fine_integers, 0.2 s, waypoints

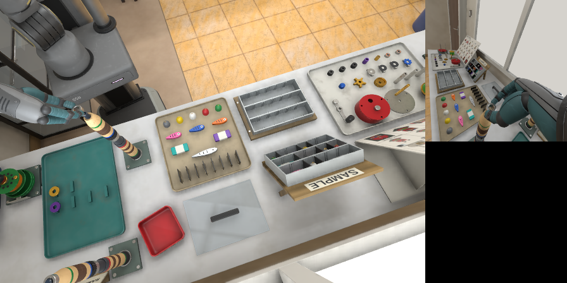R 479 72 1064, -18 46 -87, 93 37 1, 8, tips 13 25 104, 13 53 105, 6 38 53. Base. Camera 792 232 1419, -34 11 -93, 45 89 -6
47914,7166,106403,-15056,-22227,-4076,758,1323,2507,10393,1336,5268,10516,557,3784,5286,0,0,0

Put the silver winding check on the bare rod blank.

47873,7596,106340,-15047,-22223,-4118,0,1428,2819,10286,1360,4848,10390,557,3684,5486,-6,-2,1
